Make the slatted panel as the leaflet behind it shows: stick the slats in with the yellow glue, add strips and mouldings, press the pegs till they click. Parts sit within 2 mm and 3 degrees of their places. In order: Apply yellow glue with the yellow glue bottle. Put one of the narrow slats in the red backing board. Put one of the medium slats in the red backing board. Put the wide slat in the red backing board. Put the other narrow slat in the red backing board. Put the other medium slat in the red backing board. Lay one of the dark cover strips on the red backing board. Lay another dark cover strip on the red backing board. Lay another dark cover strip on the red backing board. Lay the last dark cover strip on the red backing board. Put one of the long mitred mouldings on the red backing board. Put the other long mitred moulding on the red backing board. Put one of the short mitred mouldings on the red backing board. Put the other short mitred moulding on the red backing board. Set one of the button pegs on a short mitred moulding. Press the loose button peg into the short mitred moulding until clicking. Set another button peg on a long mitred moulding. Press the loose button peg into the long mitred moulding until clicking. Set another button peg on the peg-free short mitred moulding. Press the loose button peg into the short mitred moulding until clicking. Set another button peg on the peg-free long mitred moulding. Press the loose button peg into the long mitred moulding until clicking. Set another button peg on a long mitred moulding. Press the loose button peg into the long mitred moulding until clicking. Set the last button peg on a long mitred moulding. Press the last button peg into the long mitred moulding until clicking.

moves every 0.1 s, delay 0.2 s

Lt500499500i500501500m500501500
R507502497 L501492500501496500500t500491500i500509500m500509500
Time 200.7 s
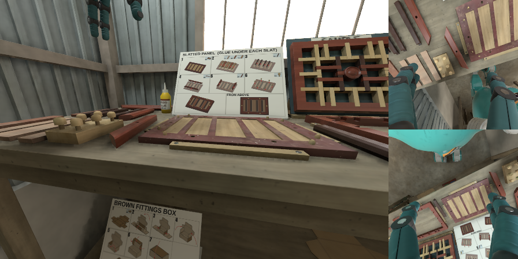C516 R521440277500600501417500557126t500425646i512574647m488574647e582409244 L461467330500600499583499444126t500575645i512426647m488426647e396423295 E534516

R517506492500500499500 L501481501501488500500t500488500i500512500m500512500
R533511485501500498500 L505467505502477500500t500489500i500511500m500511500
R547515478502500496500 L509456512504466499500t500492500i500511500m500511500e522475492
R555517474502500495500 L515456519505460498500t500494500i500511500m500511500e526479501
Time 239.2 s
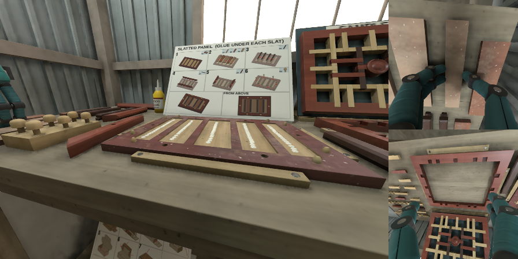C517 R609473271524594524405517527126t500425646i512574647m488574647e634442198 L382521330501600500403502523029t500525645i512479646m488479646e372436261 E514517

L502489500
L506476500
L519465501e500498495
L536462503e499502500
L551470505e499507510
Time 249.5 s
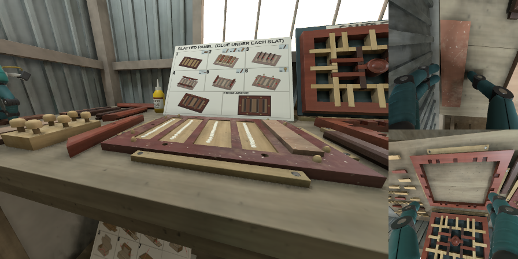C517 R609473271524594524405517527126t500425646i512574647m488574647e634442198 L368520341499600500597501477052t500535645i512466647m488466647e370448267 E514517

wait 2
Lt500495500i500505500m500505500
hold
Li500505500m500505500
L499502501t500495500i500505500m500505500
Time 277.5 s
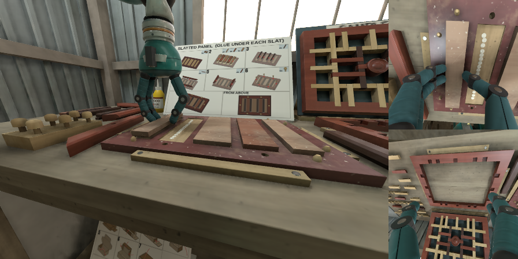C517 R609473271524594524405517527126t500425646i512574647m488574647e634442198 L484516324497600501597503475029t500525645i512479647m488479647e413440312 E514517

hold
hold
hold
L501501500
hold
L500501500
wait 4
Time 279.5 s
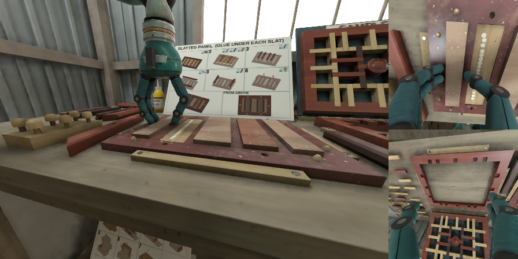C517 R609473271524594524405517527126t500425646i512574647m488574647e634442199 L484517324497600501597503475038t500528645i512473647m488473647e413440312 E514517

L497488501t500508500i500493500m500493500
L491477503
L472475508500499500500t500506500
L452480513500497501500e460497475
L441487516500496500500e455501469
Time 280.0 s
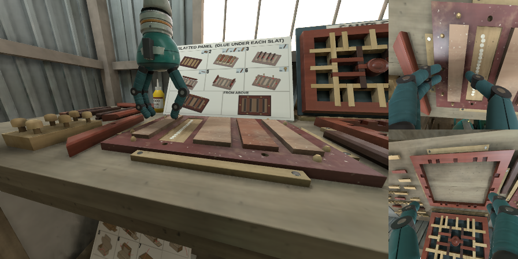C517 R609473271524594524405517527126t500425646i512574647m488574647e634442198 L481510325498600502597503475050t500535645i512467647m488467647e407439308 E514517

L438493517499496500500e456505467
L437497517499496500500e462509468
L437498517500496500500e467509468
L436499517500496501500e472508470
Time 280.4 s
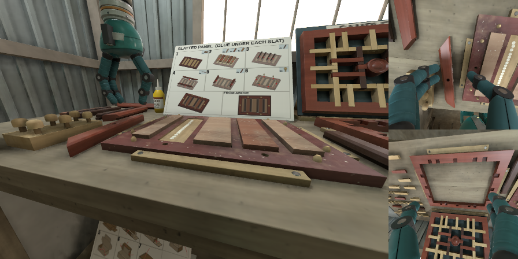C517 R609473271524594524405517527126t500425646i512574647m488574647e634442198 L456505332498600501598502480053t500535645i512466647m488466647e389441295 E514517

L439499517500496501500
L451500514500497501500
L466500510500498500500
L483500505
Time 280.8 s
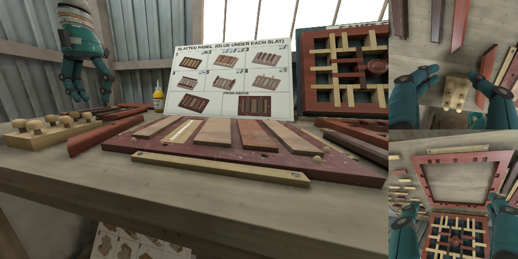C517 R609473271524594524405517527126t500425646i512574647m488574647e634442198 L429505339498600500599502486053t500535645i512466647m488466647e379444283 E514517

hold
L500500500
hold
hold
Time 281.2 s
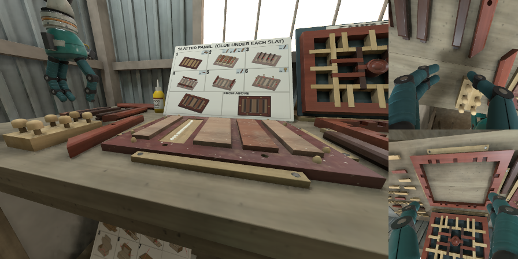C517 R609473271524594524405517527126t500425646i512574647m488574647e634442198 L423505341498600500599502487053t500535645i512466647m488466647e378444282 E514517

B499502496
B498509484
B497517467
B496524452
B495529444
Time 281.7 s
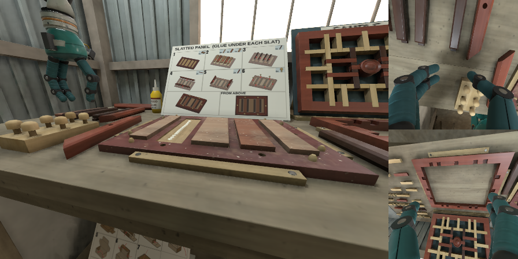C517 R609473271524594524405517527126t500425646i512574647m488574647e633442198 L423505341498600500599502487053t500535645i512466647m488466647e377444282 E514517

B495530443
B495527447
B496522457
B498514472
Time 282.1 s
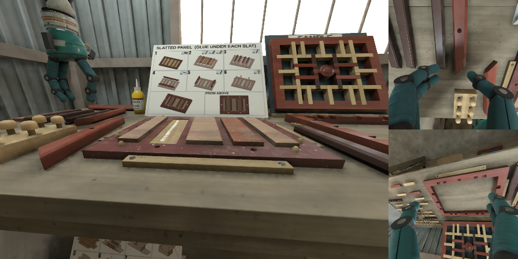C517 R609473271524594524405517527126t500425646i512574647m488574647e634442198 L423505341498600500599502487053t500535645i512466647m488466647e378444282 E514517

B499506489
hold
hold
hold
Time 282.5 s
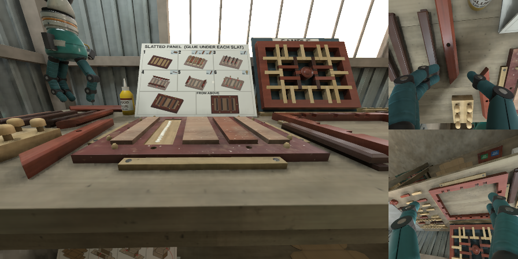C517 R609473271524594524405517527126t500425646i512574647m488574647e634442198 L423505341498600500599502487053t500535645i512466647m488466647e378444282 E514517

hold
L498500501
L489499503
L476498506500499500500
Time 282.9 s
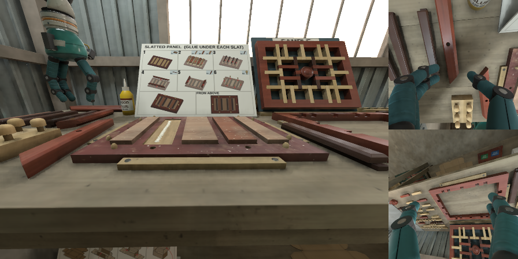C517 R609473271524594524405517527126t500425646i512574647m488574647e634442198 L423505341498600500599502487053t500535645i512466647m488466647e378444282 E514517

L459496510500497500500
L446495514500496500500
L440494516500496500500
L440494516500496500500
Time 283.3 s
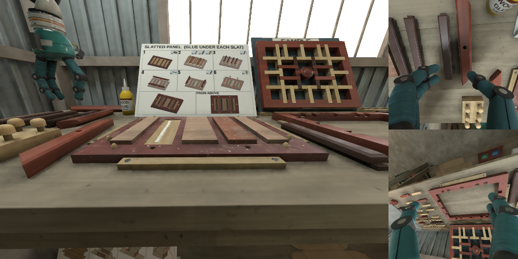C517 R609473271524594524405517527126t500425646i512574647m488574647e634442198 L407504346498600500600502491053t500535645i512466647m488466647e375445278 E514517

L440495516500496500500
L440497516500496500500
L444499515500496501500
L450502513500496501500
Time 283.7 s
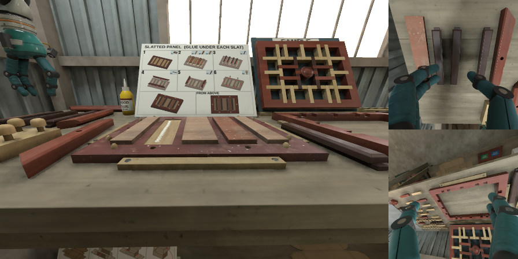C517 R609473271524594524405517527126t500425646i512574647m488574647e634442198 L381502353499600499600501497053t500535645i512466647m488466647e375446278 E514517

L461506511
L473509508501499501500
L486509505
L495508502
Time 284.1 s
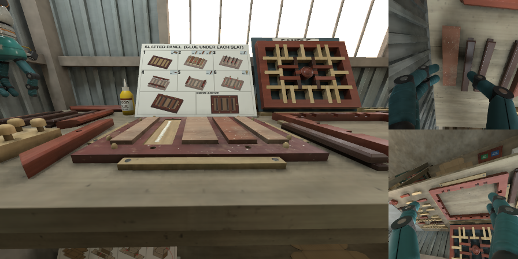C517 R609473271524594524405517527126t500425646i512574647m488574647e634442198 L363504357499600499600501501053t500535645i512466647m488466647e378448284 E514517

L499506500
L500504500
hold
hold
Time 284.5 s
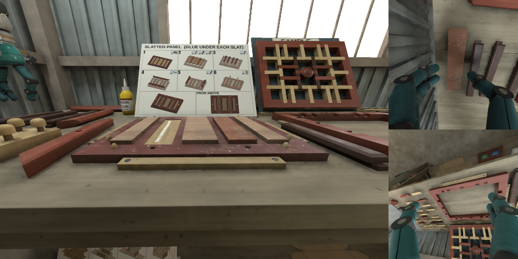C517 R609473271524594524405517527126t500425646i512574647m488574647e634442198 L362506358498600500600502501053t500535645i512466647m488466647e378448284 E514517

hold
L502511500
L503522500
L502528499
L502527500
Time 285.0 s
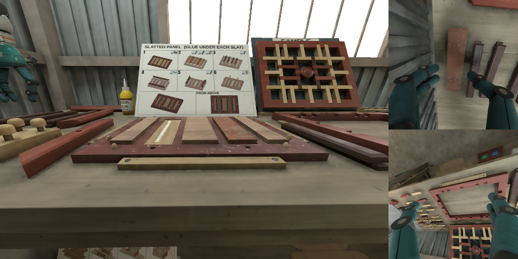C517 R609473271524594524405517527126t500425646i512574647m488574647e634442198 L363510358498600500600502501053t500535645i512466647m488466647e378449284 E514517

L501520500
L501512500
L500507500
hold
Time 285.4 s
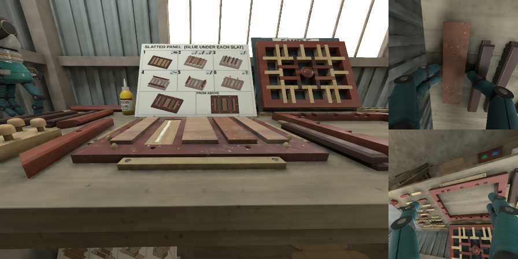C517 R609473271524594524405517527126t500425646i512574647m488574647e634442198 L363519358498600500600502501053t500535645i512466647m488466647e377451285 E514517

L500501500
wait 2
Lt500495500i500505500m500505500
hold
Li500505500m500505500
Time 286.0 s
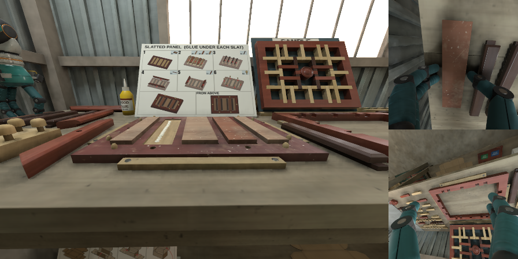C517 R609473271524594524405517527126t500425646i512574647m488574647e634442198 L363521358499600500600501501051t500535645i512467647m488466647e377451285 E514517

Lt500495500i500506500m500506500
Lt500495500i500506500m500506500
Lt500500501i500501500m500506500
Lt500496499i500503499m500503499
